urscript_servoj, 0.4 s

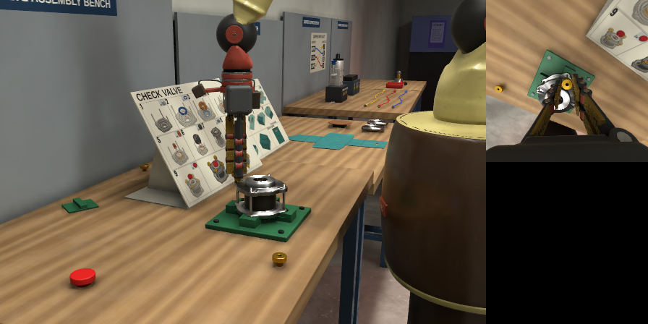R joints 1 15 33 104 0 27 166, 516 -10 116, 0 0 -100, 21 -98 0, 23. Torso joints 331. Base. Camera 424 967 390, 8 -96 -26, -100 -8 0
servoj([0.0216, 0.2668, 0.5818, 1.8190, -0.0014, 0.4664, 2.9055])
rq_move(211)
set_torso([0.331])
set_base([0.000, 0.000, 0.0000])

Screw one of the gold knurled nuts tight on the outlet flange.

servoj([0.0216, 0.2633, 0.5810, 1.8216, -0.0035, 0.4691, 2.9074])
rq_move(189)
